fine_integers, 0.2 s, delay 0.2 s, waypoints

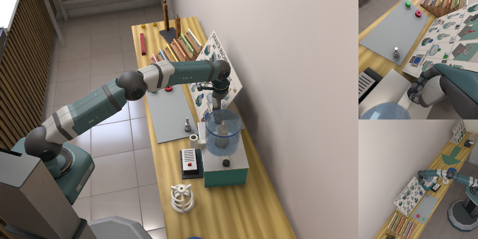R 516 -472 959, -54 -21 -81, 78 22 -58, 12, tips 15 33 124, 24 59 126, 7 61 126. Base. Camera -386 -654 1954, 63 25 -74, 31 -95 -6
51641,-47206,95866,-16219,-21755,7384,1211,1534,3296,12423,2404,5933,12573,668,6081,12643,0,0,0

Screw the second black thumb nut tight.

51034,-46617,96005,-5777,-28024,9362,2596,1434,2696,12423,2394,6767,12453,658,6695,12518,-1,-1,-2
